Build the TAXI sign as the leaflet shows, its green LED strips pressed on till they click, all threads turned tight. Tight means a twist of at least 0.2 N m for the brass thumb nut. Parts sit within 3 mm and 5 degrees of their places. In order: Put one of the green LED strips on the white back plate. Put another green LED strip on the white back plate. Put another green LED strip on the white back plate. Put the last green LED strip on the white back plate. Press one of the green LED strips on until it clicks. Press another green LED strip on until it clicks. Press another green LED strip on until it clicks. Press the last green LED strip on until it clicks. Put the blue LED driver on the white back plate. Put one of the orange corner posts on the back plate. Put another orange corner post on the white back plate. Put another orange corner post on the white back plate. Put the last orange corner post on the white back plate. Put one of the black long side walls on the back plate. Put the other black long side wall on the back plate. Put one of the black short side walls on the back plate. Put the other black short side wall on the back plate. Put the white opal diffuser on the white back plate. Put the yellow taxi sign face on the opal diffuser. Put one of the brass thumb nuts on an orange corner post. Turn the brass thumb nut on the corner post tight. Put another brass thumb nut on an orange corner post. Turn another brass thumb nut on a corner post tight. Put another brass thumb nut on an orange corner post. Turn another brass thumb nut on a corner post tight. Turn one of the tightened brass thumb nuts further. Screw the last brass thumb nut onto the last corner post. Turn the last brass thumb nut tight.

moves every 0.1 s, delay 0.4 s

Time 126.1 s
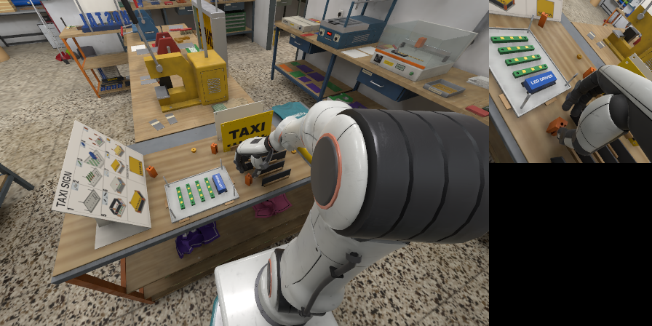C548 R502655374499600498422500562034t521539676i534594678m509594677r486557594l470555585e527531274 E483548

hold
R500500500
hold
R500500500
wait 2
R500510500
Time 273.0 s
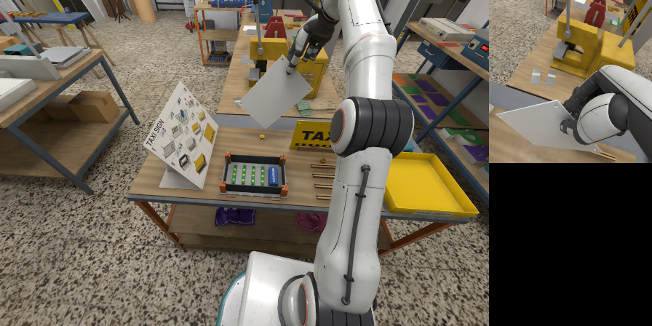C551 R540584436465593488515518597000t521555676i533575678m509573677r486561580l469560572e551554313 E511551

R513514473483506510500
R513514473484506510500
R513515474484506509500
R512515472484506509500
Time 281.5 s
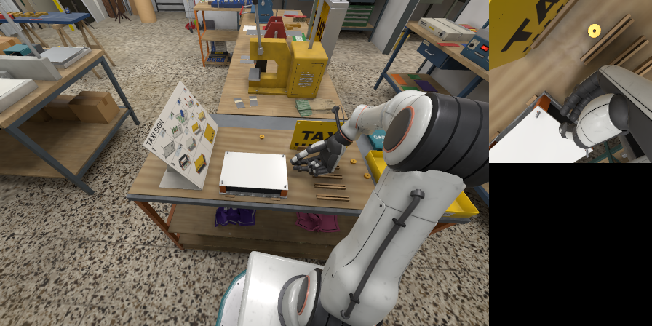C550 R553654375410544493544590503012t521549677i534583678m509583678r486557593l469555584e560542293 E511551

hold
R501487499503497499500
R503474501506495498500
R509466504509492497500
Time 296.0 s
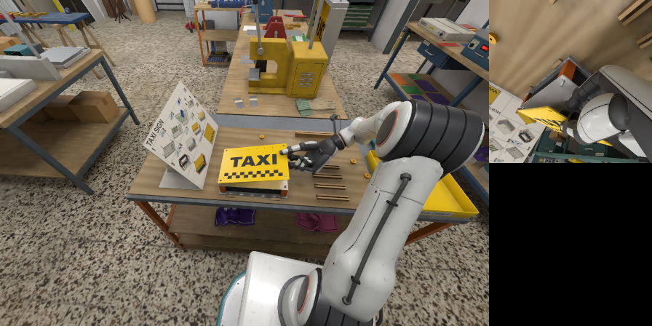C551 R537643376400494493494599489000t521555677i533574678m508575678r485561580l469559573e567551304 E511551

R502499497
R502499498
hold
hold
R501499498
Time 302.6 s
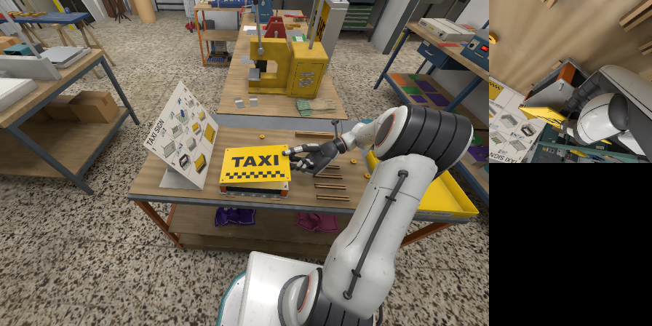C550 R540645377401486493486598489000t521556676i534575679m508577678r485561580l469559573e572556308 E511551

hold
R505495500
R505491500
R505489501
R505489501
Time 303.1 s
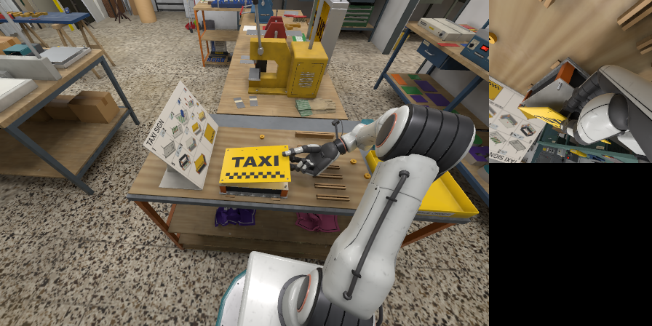C550 R540645376401486493486598489000t521556676i534575679m508577678r485561580l469559573e571555308 E511551

R506489501
R506490501
hold
R507495501
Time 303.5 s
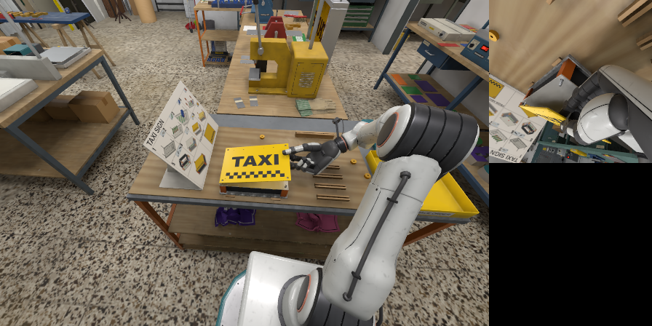C550 R539642376401486493487598489000t521556676i534575679m508577679r485561580l469559573e571554307 E511551

R507496501500501502500
R507497501
hold
hold
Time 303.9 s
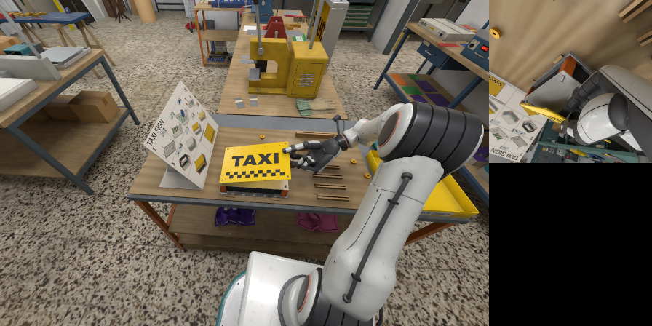C550 R539640376401486493487599489000t521556676i534575679m509578679r485561580l469559573e570553305 E511551

hold
R506498501500502502500
R505499501500504502500
R505499501501505502500
R504499501501506502500
R503499501500506502500
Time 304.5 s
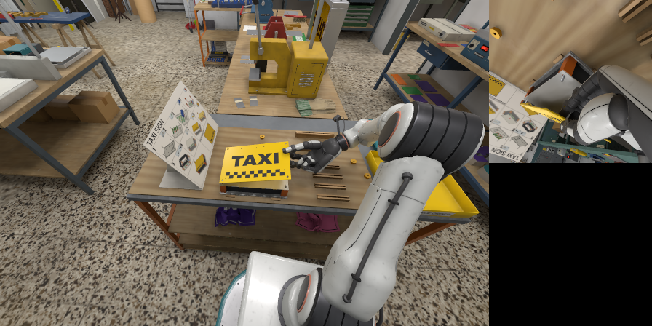C550 R539640376401486493487599489000t521556676i534575679m509578679r485561580l469559573e570552305 E511551

R503500500500505502500
R502500500500505501500
R501499500500506502500
R502499500t501525490m500488494
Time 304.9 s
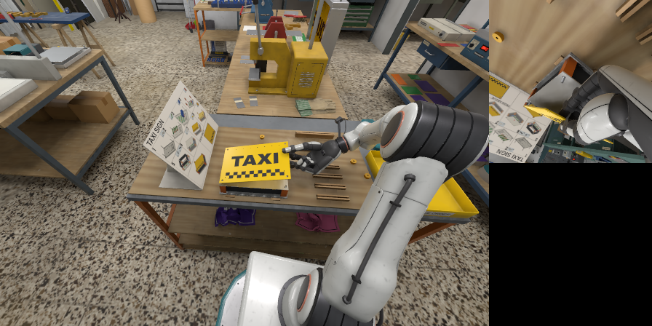C550 R539640376401486499486599491000t521555676i534575679m508578679r485561580l469559573e570551304 E511551

hold
hold
R499498499
hold
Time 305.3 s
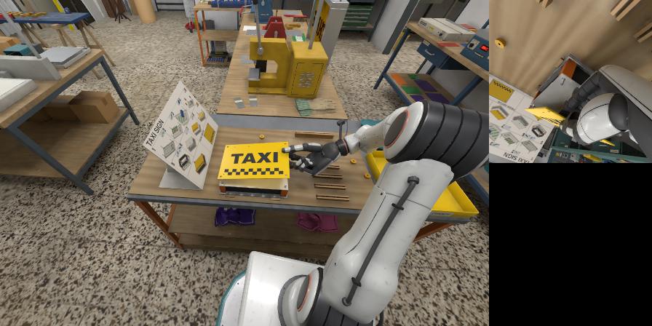C550 R539641377401485505485599492000t522556676i533574678m508576678r485561580l469559573e569550302 E511551

hold
hold
R499498499
hold
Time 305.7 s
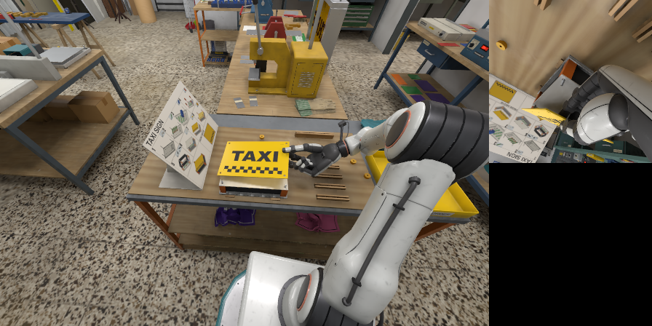C550 R539641377401485507484598492000t521555676i534574678m510577678r485561580l469559573e569550301 E511551

hold
hold
R500498499500499500500
R499497499499498499500i497488495m498489495
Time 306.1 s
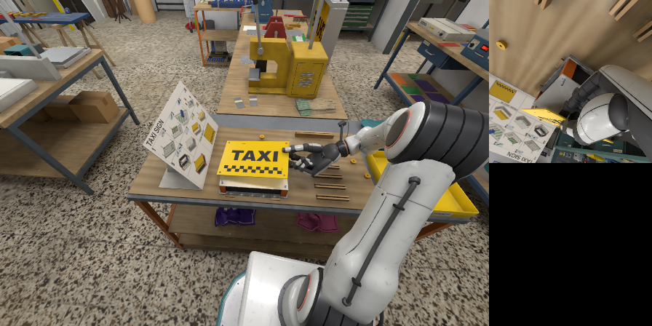C550 R539641377401485507484598492000t521555676i534574678m510577678r485561580l469559573e569550301 E511551

R499497499498497499500
R499497499498497499500
R499497499499497499500
R499496499499497500500
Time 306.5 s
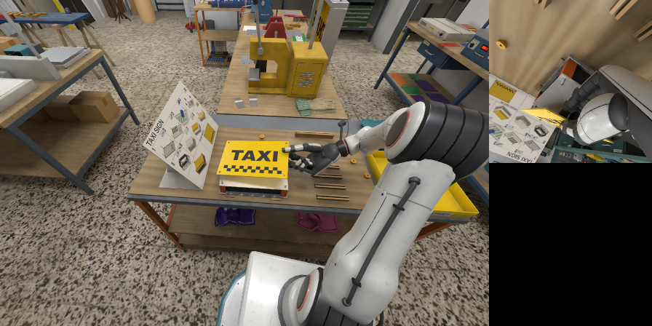C550 R539640377401485506484598492000t521555676i534574678m510577678r485561580l469559573e569549301 E511551

R499496499499497500500
R499498499499497499500
R499499499499497499500
R499500499499498500500
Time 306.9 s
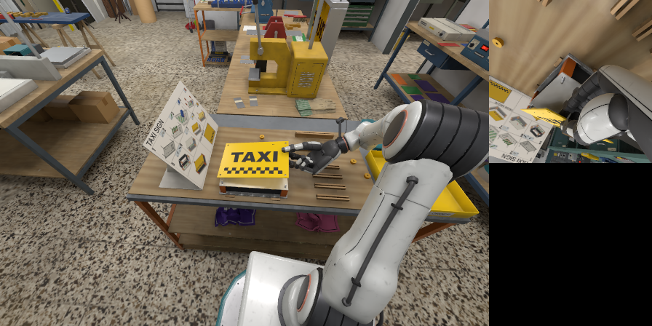C550 R538640377401488502488599489000t521555676i534574678m508577678r485561580l469559573e568550302 E511551

R500502499499499500500
R500504499
hold
hold
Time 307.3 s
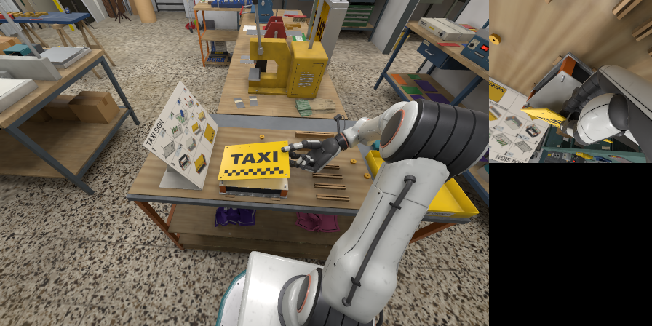C550 R538639377400490498491599487000t521555676i534574678m508577678r485561580l469559573e568550303 E511551

hold
hold
hold
R501499499t502526490m500490496
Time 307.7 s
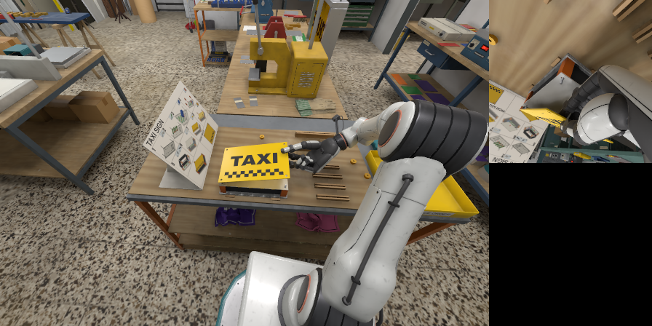C551 R538641377400491497491599486000t521555676i534574678m508577678r485561580l469559573e568551304 E511551

hold
hold
hold
R500499499500499501500
R500500499499499501500
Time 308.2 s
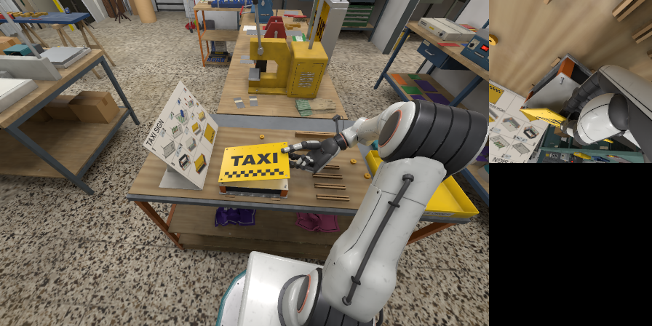C550 R538641377400491497491599486000t521555676i534574678m509577678r485561580l469559573e568551304 E511551

R500500500499499501500
hold
R500501499500499500500
R500503499
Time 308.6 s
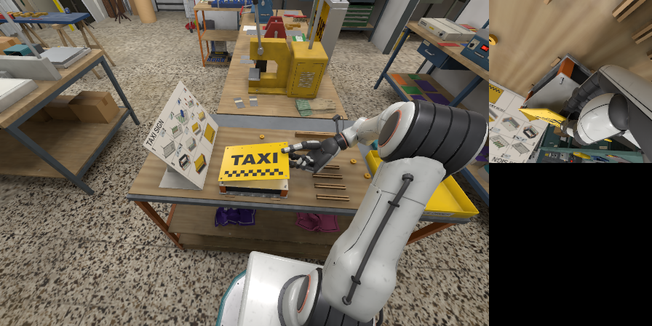C550 R538641377401491496491599485000t521555676i534574678m509577679r485561580l469559573e568551304 E511551

R500504499
R500504499500500501500
R500504499i497489496m499489495
R500503499
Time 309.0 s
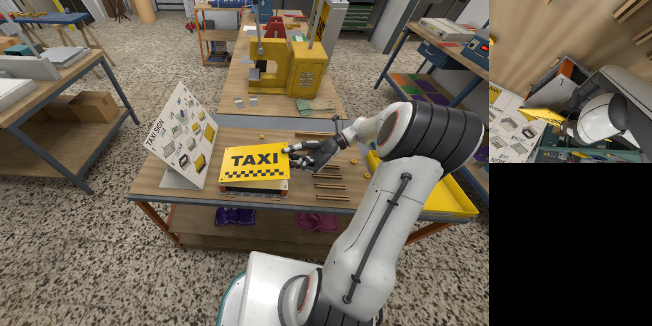C550 R538642377401491495492598485000t521555676i534574678m509577679r485561580l469559573e568552305 E511551

R500501499
hold
hold
R500501499502500494500
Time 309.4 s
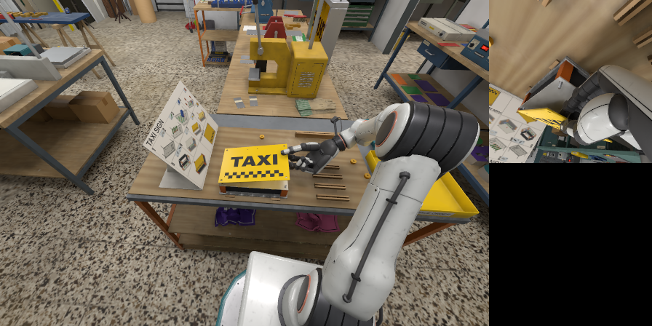C551 R538644377401491495492598484000t521556676i533574678m510577678r485561580l469559573e569553306 E511551

R500503499504499488500
R500504499505499486500
R500505499506499486500
R500504499506499486500
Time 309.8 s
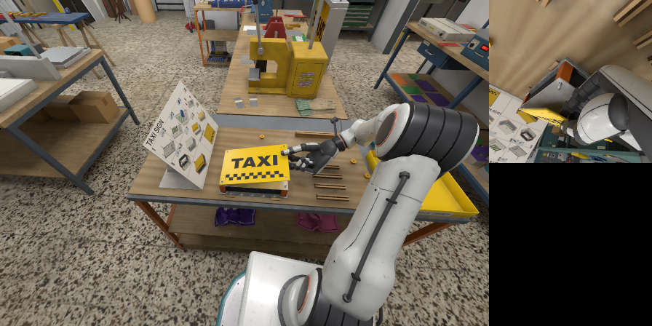C551 R538645377400492495493599485000t521555676i533574678m510577679r485561580l469559573e569553306 E511551

R500504498506499485500
R499504498505500486500
R499503499505500487500t501518493i498490496m499492496
Rt500506498i499497499m500498499
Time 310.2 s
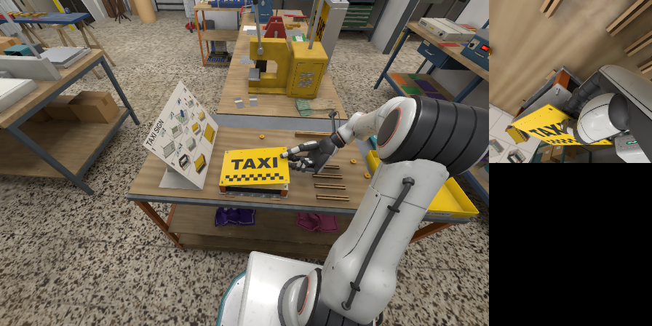C550 R539648377401514494514599493000t521557676i533575679m510577679r485561580l469559573e564547301 E511551

R500502499501500497500t500499500i499500500m500502500
Rt500499500i500501500m500503500
Rt500499500i500502500m500504500
Rt500499500i500503500m500506501
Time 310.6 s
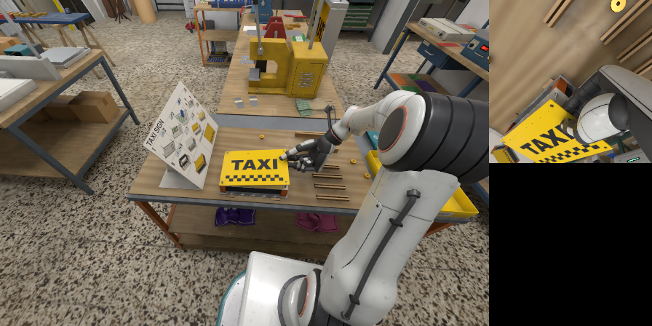C550 R539650377406533495533594501000t521557676i534576679m509575678r485561580l469559573e559542294 E511551

Rt500496500i500507500m500511501r500499502l500499502
Rt500495499i500506499m500512501r500500505l500500504
R500502498t500495499m500514502r500499506l501497507
Rt500498500m500515504r500499504l501499504
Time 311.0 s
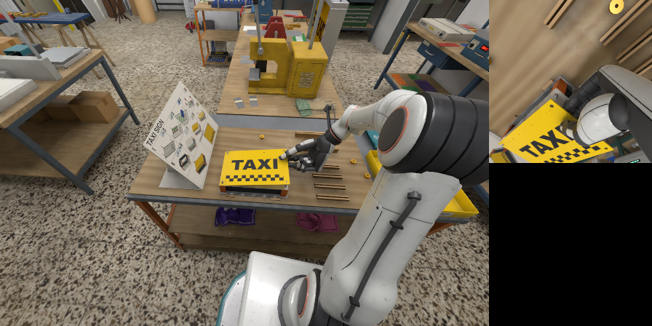C550 R539651377406534495534594501001t521553677i533577679m509574677r485561580l469559573e558541293 E511551

Rt500501501m501516505r501496506l501497505
Rm501516506r500497505l501498504
Ri500499500m501517506r500498505l501498504
Rm501518506r500500503l501500503
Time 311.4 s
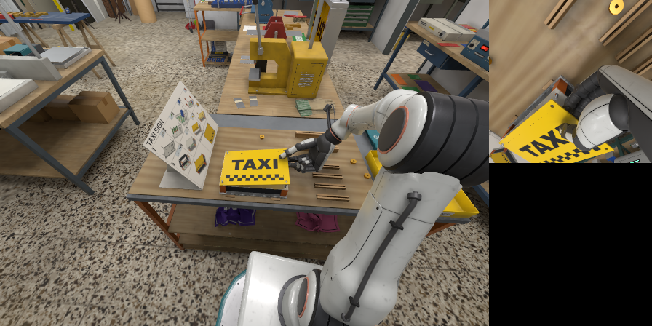C550 R539650377406534495534594502011t521548676i533583678m508576674r486560586l469557578e558541293 E511551

Rm501518506r500500503
R499504498m501519507
R503505497499502498500
R506505496500505496500m501515505
R509504495500505496500
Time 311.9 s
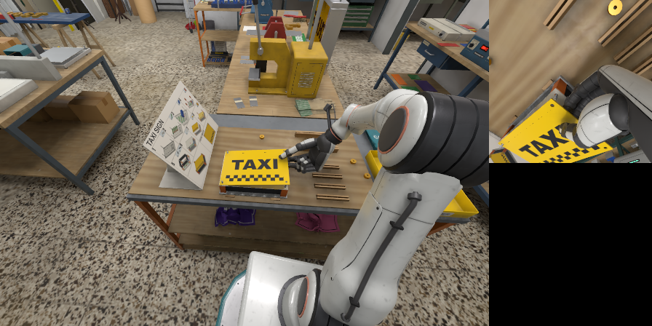C550 R539650377406535495535594501010t521549677i533583678m508579675r486557592l470555584e557541293 E511551

R511505496500504498500
R511507497m501509504
R511508498m501507503
R511505498500500499500m500502502
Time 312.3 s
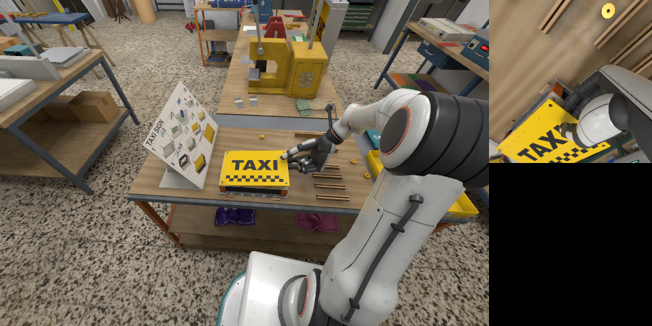C550 R542651377408539498539592500014t521549677i534584678m509585678r486557594l470555585e557540291 E511551

R513498498500500497500m499490497
R515491498500500495500m499489496
R515488498500500495500m500492496
R509492498500500497500m500496498
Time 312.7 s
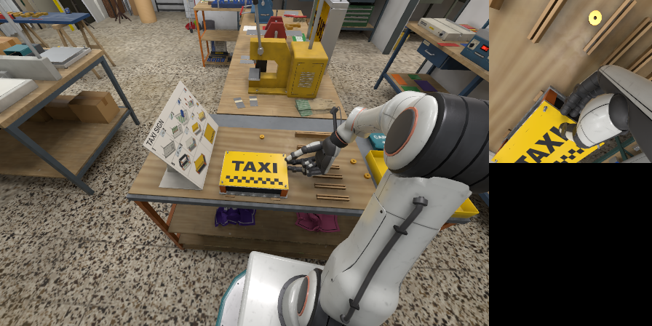C550 R546654376409540501540591498019t521549677i534584678m510596682r486557594l470555585e558540290 E511551

hold
R500499499
hold
R500497499500500499500
